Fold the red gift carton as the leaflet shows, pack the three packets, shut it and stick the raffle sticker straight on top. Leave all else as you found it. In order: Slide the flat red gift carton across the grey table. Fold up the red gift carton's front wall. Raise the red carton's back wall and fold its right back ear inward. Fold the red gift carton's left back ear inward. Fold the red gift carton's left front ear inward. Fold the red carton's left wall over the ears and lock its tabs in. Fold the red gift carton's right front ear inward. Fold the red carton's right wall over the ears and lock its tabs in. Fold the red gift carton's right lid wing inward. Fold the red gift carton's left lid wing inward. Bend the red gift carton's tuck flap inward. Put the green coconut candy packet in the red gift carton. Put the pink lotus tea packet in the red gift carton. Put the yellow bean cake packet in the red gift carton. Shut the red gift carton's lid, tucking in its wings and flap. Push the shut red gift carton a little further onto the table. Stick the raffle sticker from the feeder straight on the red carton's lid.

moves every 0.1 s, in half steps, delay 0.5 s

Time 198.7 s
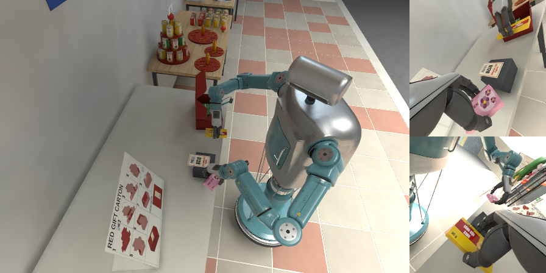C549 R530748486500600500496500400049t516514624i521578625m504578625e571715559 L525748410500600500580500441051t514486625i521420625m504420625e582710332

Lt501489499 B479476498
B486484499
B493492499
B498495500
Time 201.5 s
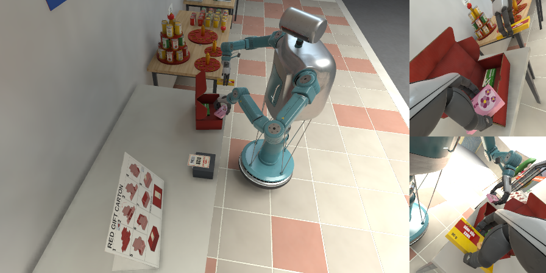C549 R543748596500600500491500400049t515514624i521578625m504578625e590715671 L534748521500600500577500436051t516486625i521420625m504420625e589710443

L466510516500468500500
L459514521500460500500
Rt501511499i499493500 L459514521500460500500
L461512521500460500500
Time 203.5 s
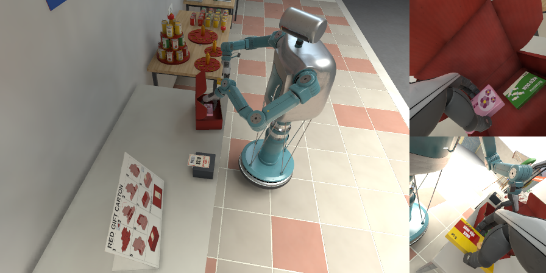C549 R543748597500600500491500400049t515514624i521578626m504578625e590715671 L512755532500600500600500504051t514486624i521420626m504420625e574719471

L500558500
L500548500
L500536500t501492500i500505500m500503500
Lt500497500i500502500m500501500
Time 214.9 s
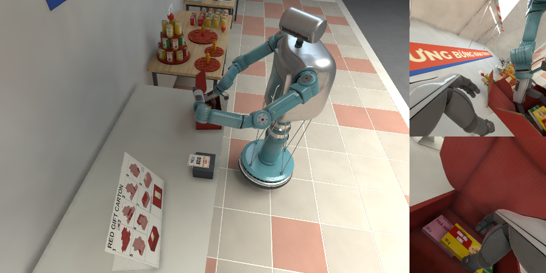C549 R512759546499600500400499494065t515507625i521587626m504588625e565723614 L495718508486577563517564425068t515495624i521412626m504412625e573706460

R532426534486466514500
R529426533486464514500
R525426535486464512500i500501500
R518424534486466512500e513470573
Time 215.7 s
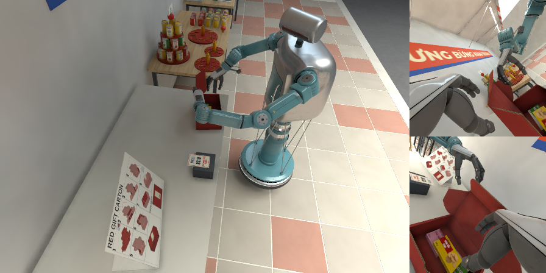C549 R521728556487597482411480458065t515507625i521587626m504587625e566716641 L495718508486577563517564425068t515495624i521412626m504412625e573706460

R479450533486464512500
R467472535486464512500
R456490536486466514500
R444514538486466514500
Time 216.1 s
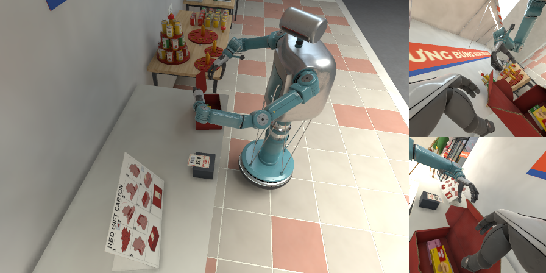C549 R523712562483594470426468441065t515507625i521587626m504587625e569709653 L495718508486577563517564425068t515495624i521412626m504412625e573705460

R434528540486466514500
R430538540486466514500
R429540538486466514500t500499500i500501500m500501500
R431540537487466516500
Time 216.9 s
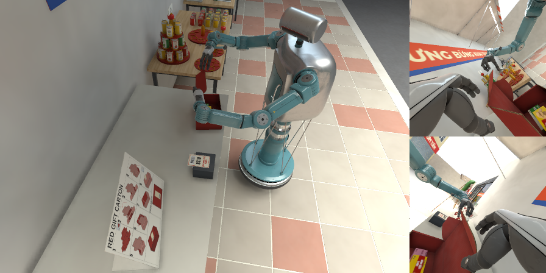C549 R503712577487582444470443423067t515506625i521588626m504588625e571711655 L495718508486577563517564425068t515495624i521412626m504412625e573705460

R495504504501498502500
hold
hold
hold
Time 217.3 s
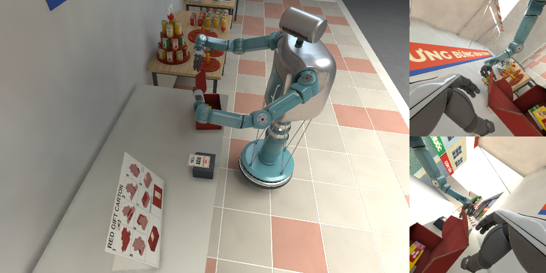C549 R492717582492576436490436424068t515505625i521588626m504588625e563709643 L495718508486577563517564425068t515495624i521412626m504412625e573705460

R518512475 L515512526
R536524452 L532522552e527538482
R542530444 L537528558e532540482
R536526450 L532526550
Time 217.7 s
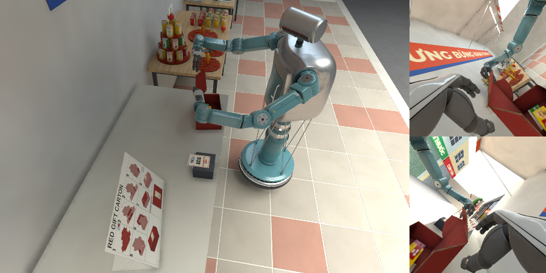C549 R492717583492576436491436424068t515505625i521588626m504588625e563708642 L495718508486577563517564425068t515495624i521412626m504412625e573705460

R526524463 L522526538
R520524476 L519524525
R528522488t501501500 L526520515
R540520496t501502500 L538520508t501498500
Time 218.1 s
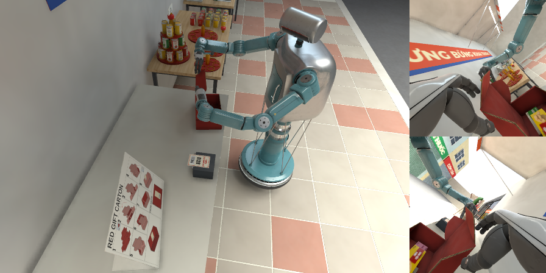C549 R498722574492577436491436424068t515505624i521588626m504588625e566714644 L501722517485577562517564425069t515495624i521412626m504412625e577711457

R544520501 L544520506
R544520501 L545520503
R544522501t502502500e532518530 L543522504
R544524501 L543524504t502498501
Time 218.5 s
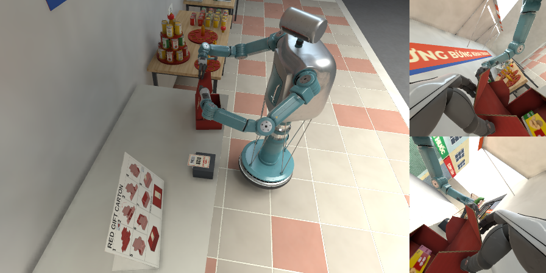C549 R503726570492577436491436424070t514504624i521589626m504588625e570719644 L505726522485577562517564425070t515496624i521411626m504412625e581716456

R540526503t502503500 L540526503t502497501
R538526502 L540526503
R539530501t503502501 L538530504e534510484
R537532500 L536532502
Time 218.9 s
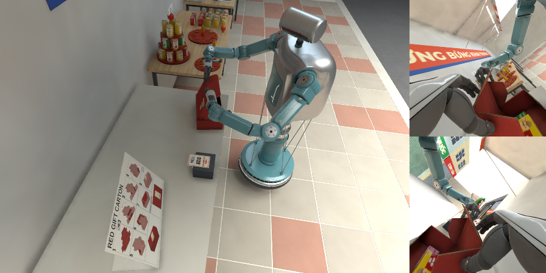C549 R513730570492577437491436424069t514504624i521589626m504588625e576724650 L515730522485577562517564425069t514496624i521412626m504412625e588720451

R535534501 L536534502t502498500
R530534500 L531536502
R527532502 L527532502t503498500
R522526500t502502500 L520526502
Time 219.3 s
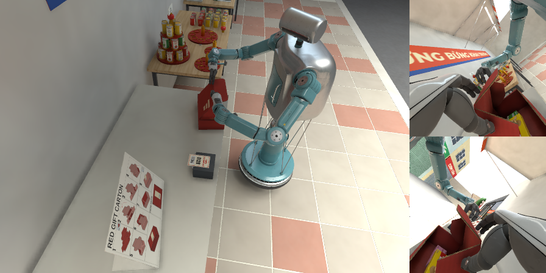C549 R520735571492577436491436424068t514505624i521589626m504588625e583727655 L523735523485577562517564425069t514495625i521412626m504412625e595723447

R513516499 L512514502
L505506502
hold
hold
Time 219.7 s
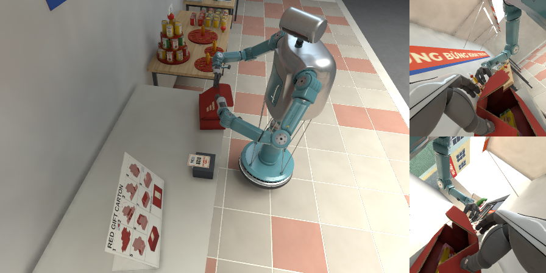C549 R527742571492577436491436424068t515505625i521589626m504588625e589731657 L529742523485577562517564425068t515495625i521412626m504412625e602726445

hold
R509470511 L520486481
R518442523t501502500 L541472457t501500500i500498500m500498500
R523428529500502500500 L547468441t500501500
R520430526502504499500t499498500i500501500m500501500 L540474434t499504500i500497500m500497500
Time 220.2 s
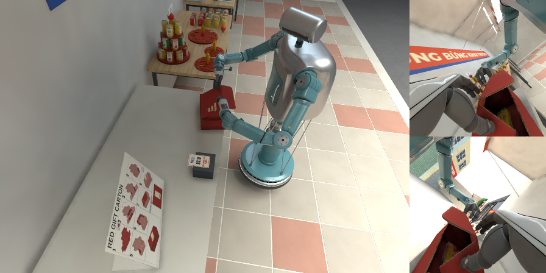C549 R528744571492577436491436424068t516505625i521589626m504588625e591731657 L531744523485577562517564425068t516495625i521412626m504412625e603727445

R506440515507514497500 L520488422499500498500t498507500i500495500m500495500e535466464
R494450502513522495500t499497500i500502500m500502500 L498500416494498496500t499504500i500498500m500498500
R486456493515530494500 L471510436484492494500t499505500i500496500m500496500
R483458490517532493500t499498500i500502500m500502500 L450514464476488490500t500504500m500497500
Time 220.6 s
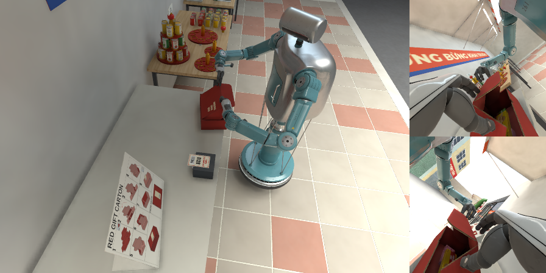C549 R531735575492577436491436424067t517507625i521589626m504588625e592728662 L537739516485577562517564425069t517494625i521410626m504410625e610723439

R480458489517534493500 L437518483470484486500i500497500m500496500
R480460489518534492500t499498500m500502500 L433518489466482486500t500503500i500497500m500496500
R482462488518534490500i500501500 L432518492466482486500
R481466486517534489500t500499500 L432518492467482488500t500502500i500498500m500498500
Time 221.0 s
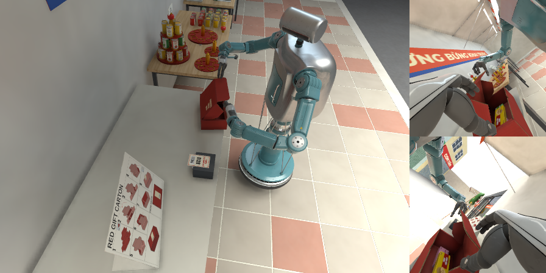C549 R531724576486582445478443421071t516504625i521590626m504590625e591719669 L538739500486580558520560423079t515500625i521406626m504407625e614717433

R484480483518530486500 L430518494467482488500
R490492480519526479500 L430518494466484486500t500502500i500498500m500498500
R492504480520524474500 L431520496466484486500
R493508477520524474500 L435524499469484489500t500502500m500498500
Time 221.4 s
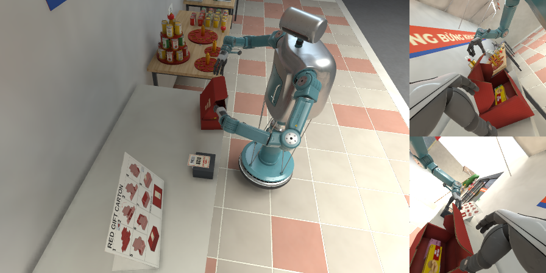C549 R526715574478590462453457423075t515502625i521592626m504592625e583712668 L522744497490593535537536414089t515505625i521401626m504402625e602714436

R494510476520522474500 L447534518475486493500
R496508476520522474500 L459546543482490494500
R494510476520522474500 L476556566
R493510477519522473500 L487560579e476520547
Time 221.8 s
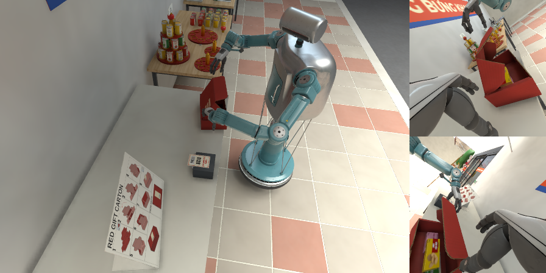C549 R524714571487597479434476429075t515502625i521592626m504592625e572708659 L508748495497599510549511414093t515507625i522399626m504400625e588710444

R494512476519522473500 L498554579
R494510476520522474500 L503540570
R493512477520522474500 L505524543
R493512479520522474500
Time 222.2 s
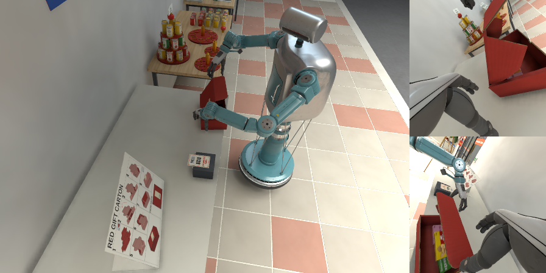C549 R524716567501600492422496438075t515502625i521592626m504592625e563703647 L501756502500600500554500416094t515508624i521399626m504399625e578710455

R494512476520522474500e481468445
R496512474518520475500e483456449
R498516464515518479500e486452452
R503522449511514485500e490454450
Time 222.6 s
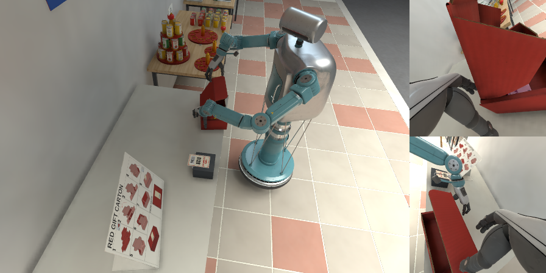C549 R523718562523597505414523454075t515502625i521592626m504592625e556698634 L501765516500600500554500416094t515508624i521399626m504399625e576714462

R511530428506510493500e494470440
R517534415
R517530421499502503500
R514524440500500504500
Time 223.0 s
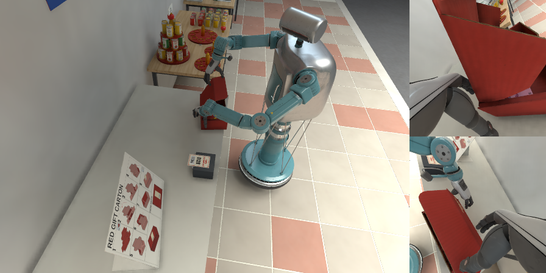C549 R523721556541591512414542470075t515502625i521592626m504592625e553690623 L501765516500600500554500416094t515508624i521399626m504399625e576714462

R508514468
hold
R500502500
Ri501500499
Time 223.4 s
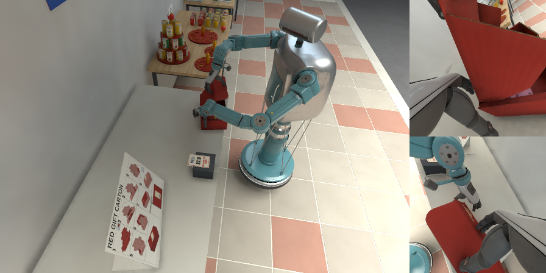C549 R526727542543590513414544474075t515502625i521592626m504592625e552687609 L501765516500600500554500416094t515508624i521399626m504399625e576714462

hold
hold
R500500500
hold
hold
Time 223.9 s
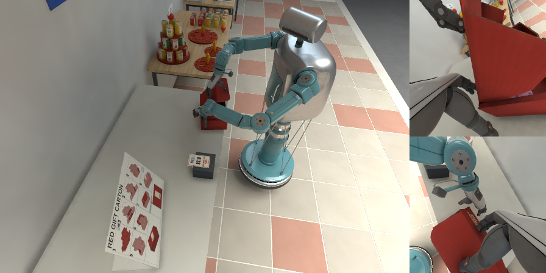C549 R526729538541590513414543474076t515501625i521592625m504592625e553688606 L501765516500600500554500416094t515508624i521399626m504399625e576714462

R511516500498500505500t501501499 L513502499
R522532502497500508500 L526502500
R528540504496500512500i499500501 L524504501
R527538502495498515500 L513502499
R518534501493500525500t500500501 L504502500
R512532502490500532500
R505532502489500535500e503518533 L502500499
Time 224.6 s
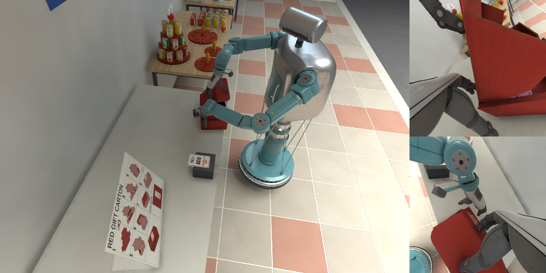C549 R528731538539591512413541474076t515501624i522592625m504592625e553690608 L503765516500600500554500416094t515508624i521399626m504399625e577715460

R498532501489500535500t500501500
R487532501491500530500 L500500500
R480534500494500522500
R470534500t500505501 Li500501500
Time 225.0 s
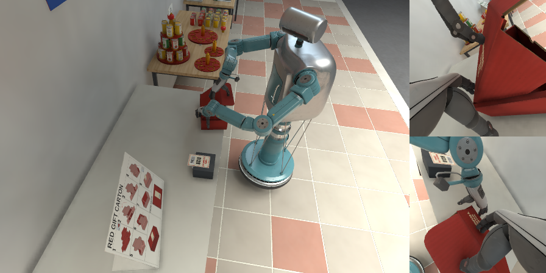C549 R532739538522597507407523472076t515501624i521592626m504592625e554696614 L506766516500600500554500416094t515508624i521399626m504399625e578716459

R465530499498500501500t499506501
R474520500t499507501 L501500502500500500500
R485510500t499510501 Li502501500
Rt500507501m500499500
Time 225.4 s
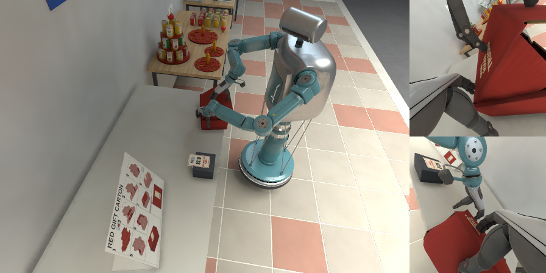C549 R530745538503600501405503470079t515498624i521592626m504592625e555700619 L506766515500600500554500416094t515508624i521399626m504399625e579715459

Rt501509501i500498500m500498500 Li503501500
Rt501513501i500495500m500497500 Li503500500
R499508503499500507500t501514501i500494500m500497500 Li504500500
R504520505496498517500t501512501i500496500
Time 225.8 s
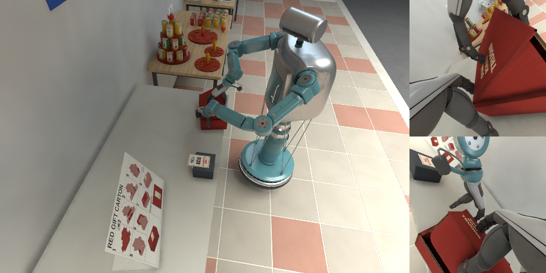C549 R526749537502600500405502470081t515496624i521592626m504592625e555701619 L505766515500600500555500417094t515508624i519399625m504399625e578715459

R513528505493498525500t501508501i500499500m501500500 L503500503
R519530505492498527500t501505501i500501500m500501500 L503500503500502500500
R517524504495500519500t500502500
R509514501t500500499i500499500m500499500 Li502500501
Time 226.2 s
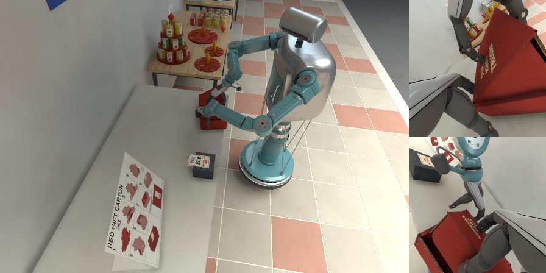C549 R526750538500600500405500470076t514499624i521590625m504590625e555702619 L505766515500600500555500417094t515508624i520399625m504399625e578715459

R501508502500500500500t500499500i500499500m500499500
R498508501500500496500t500498500i500501500m500501500
R497508503501500493500t500500501i500500501m500501500
R494508502503500492500t500501500i500501500
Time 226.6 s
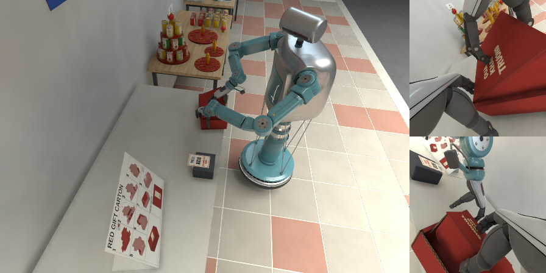C549 R528754538485599495406485469076t514499624i521591625m504591625e557707622 L506766515500600500555500417094t515508624i522399625m504399625e579716459

R493508503504500494500t500498500i500506500m500507500 L500502500
R493508505503500492500t500496500i500509500m500512500 Li500502500
R498512505505500491500t499499501i501509500m500510501e497494499
R504516505504500490500t500496499i501507498m500510500e498496496
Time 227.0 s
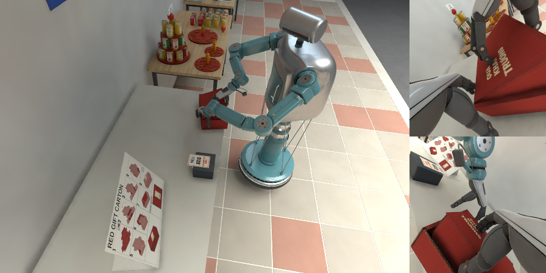C549 R529755538485599494406484469082t514495623i521592625m504592625e558708623 L506765516500600500555500417095t515508624i522398626m504399625e579715459

R510522502i501507497m500504500e500504496 L491498495500500500500
R508532503503502492500i501506497m500502500 L477496486500498500500
R505532502t500499500 L473474472500496500500i500499500
R502528499m500499501 L485440459i499499500
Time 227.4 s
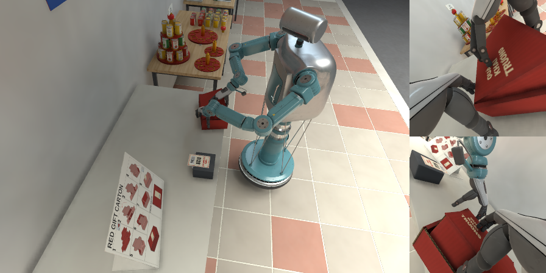C549 R529756539489599496406489469096t515489623i521603625m504603625e557707623 L506766516500600500555500416093t515508624i522400626m504399625e579716459

R500506504i500502499 L497414447
R502478514501500497500t500501500i499500500 L502404443
R499450535m500497501 L502424454
R501428560e495456561 L502458478
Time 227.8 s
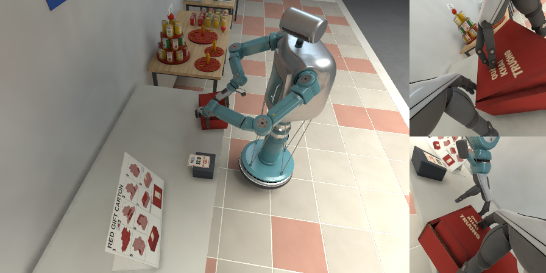C549 R531760539493600497405492469096t515487622i521606624m504608624e558708622 L502764513500600500556500417094t515508624i522400626m504399625e577714459

R505426574i501501499e498452572
R504432572 L500500500
R502454551
R502476525
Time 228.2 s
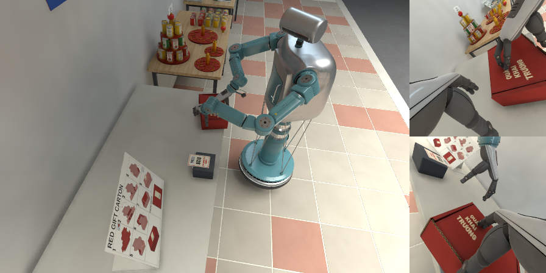C549 R531756543493600498405492469096t515488623i521604625m504607625e557707625 L502746502500600500556500417094t515508624i521399626m504399625e578707452

R500494506
hold
hold
hold
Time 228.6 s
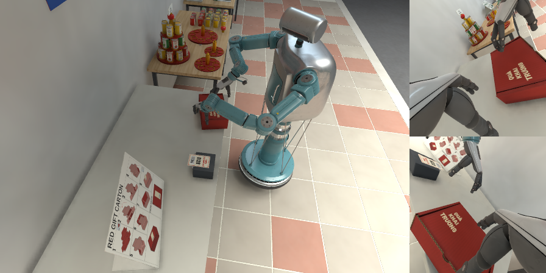C549 R532744555493600497405492469096t515488623i521602625m504607626e558699639 L502745501500600500556500417094t515508624i521399626m504399625e578706452

hold
hold
hold
hold
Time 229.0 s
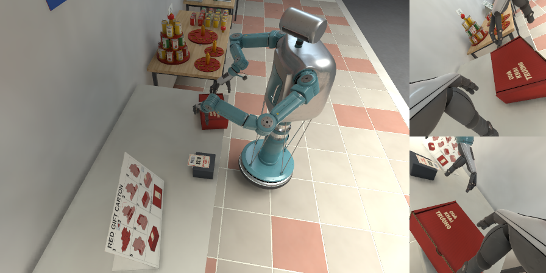C549 R532742557493600498405493469096t515488623i521601626m504607626e558698640 L502745501500600500556500417094t515508624i521399626m504399625e578706452

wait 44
Ri500504499
hold
hold
hold
hold
hold
hold
hold
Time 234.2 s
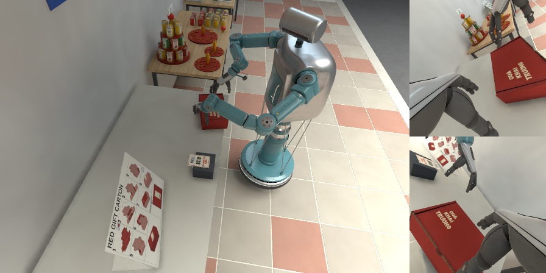C549 R532742557493600498405493469096t515488623i521605624m504607626e558698640 L502745501500600500556500417094t515508624i521399626m504399625e578706452

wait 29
R499504509500508500500 L511504506500484500500i500499500
R501508517500518500500 L524506510501468502500m500499500
R500510522500522500500 L531508513501462502500e531504470
R500510520500522500500 L529506512501460502500t500501500
R498512520500522500500 L527506513501460502500m500499500
R498512520500522500500 L528508514501460502500t500501500i500499500
R500510522502522499500 L530508514501460502500m500499500
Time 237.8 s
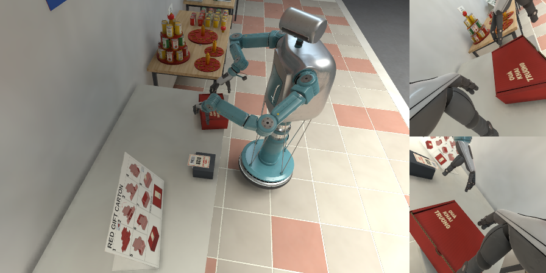C549 R532743559493600498403493477096t515488623i521605624m504607626e558699640 L505745503499600500568501426095t515508624i521398625m504399625e581707449

R500510522502522499500 L529506512501460502500t500501500m500499500
R500510520500522500500 L529506512500460500500
R498510520500522500500 L530508514500460500500t500501500m500499500
R500510522500522500500e499504498 L530508514501460502500i500498499
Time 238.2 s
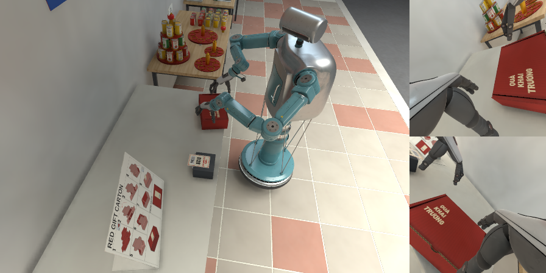C549 R532745563493600499401493490096t515488623i521605624m504607626e559701640 L511747505498600500584502445096t515509624i521398625m504398625e586709445

R500510522500520500500 L530508514501460502500t500501500m500499500
R500510520501520502500 L527508513501460502500
R498510520500522500500 L528508514500460500500i500496499m500499500
R500510520500522500500 L530506514500460500500
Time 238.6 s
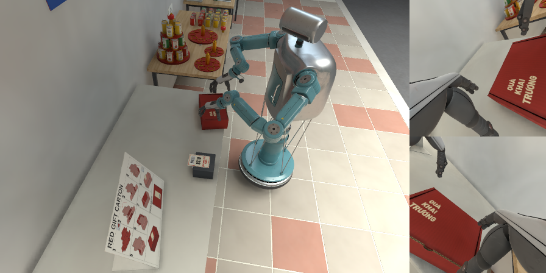C549 R531747568493600500400493506096t515488623i521605624m504607626e560704639 L517748508497600499596503471096t515509624i521398626m504397625e588712445

R500510520500522500500 L529506512501460502500t500501500m500499500
R500512522502522499500 L529508512499462503500
R498510522502522499500 L528508514498462501500i500498500m500499500
R498510520500522500500 L528508514500460500500e486520540
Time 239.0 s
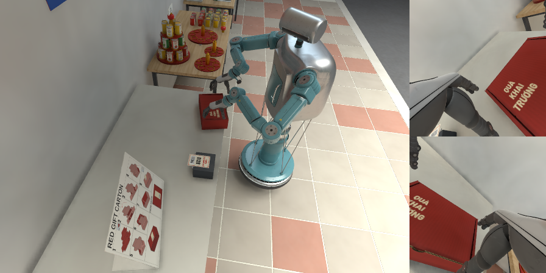C549 R531750572493600501403493521096t515488623i521605624m504607626e560705639 L523750510496600499600504500096t515510624i521400626m504396625e587717449

R499512518500520500500 L528508514501460502500t500501500m500499500e486518540
R500516515500516500500 L526506515501466502500e481500532
R498518512500512500500 L524506516500470500500e449442508
R499522509500508500500 L522508510500470500500i500499500m500499500e430400499
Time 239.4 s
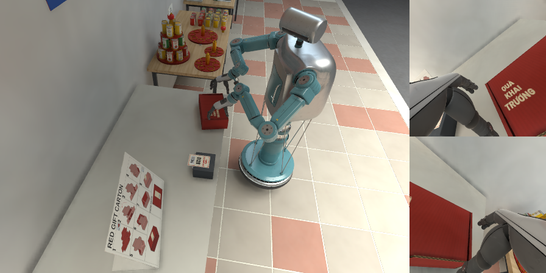C549 R531752576494600503407493537096t515488623i521605624m504607626e561707639 L529751513495600497596506528096t515511623i521396625m504395626e585723457

R498532505500504500500 L521518504498468501500e438404506
R498538501501502502500 L517532504498472501500e456434518
R499542498503502501500 L508552503497482499500e474468522
R498538494 L496560502e488498518
